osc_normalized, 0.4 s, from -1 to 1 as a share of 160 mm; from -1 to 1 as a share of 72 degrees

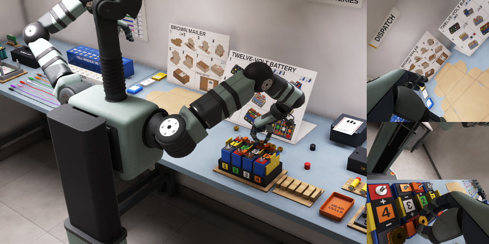R 494 -247 126, -1 0 -100, -44 90 1, 13, tips 11 27 104, 20 52 105, 4 54 105, -8 34 51. L 434 359 401, 0 0 -100, -100 0 0, 81, tips 13 10 103, 18 -89 104, 3 -89 105, -11 -90 102. Base. Camera -822 -1018 1087, 66 57 -50, 63 -78 -6

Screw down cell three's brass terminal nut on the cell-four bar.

[-0.001, 0.009, -0.002, 0.005, -0.001, -0.663, 1.00, 0.002, -0.015, 0.006, -0.001, 0.005, 0.006, 0.000, 0.000, 0.000, 0.000, 0.000, -0.012, 0.000, 0.000, 0.000, 0.000, 0.000, 0.000, -1.00, 0.000, 0.000, 0.000, 0.000, 0.000, 0.000, 0.000, 0.000, 0.000, 0.000, 0.000, 0.000, 0.000, 0.000, 0.000]
